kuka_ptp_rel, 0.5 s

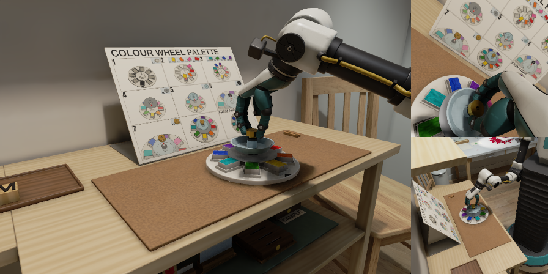R joints 12 2 101 -15 -79 27, 494 -287 89, 0 1 -100, 88 -48 0, 23, tips 15 28 124, 24 66 125, 6 65 125, -10 42 56, -22 41 51. Torso joints 386. Base. Camera 317 296 256, 43 -86 -29, -89 -45 -1

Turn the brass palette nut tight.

PTP_REL {A1 12.14, A2 -6.87, A3 -21.34, A4 -24.40, A5 -18.62, A6 49.50}
GRIP(8.0)
SET_ring({ring_x 0.4, ring_y 1.7, ring_z -0.7})
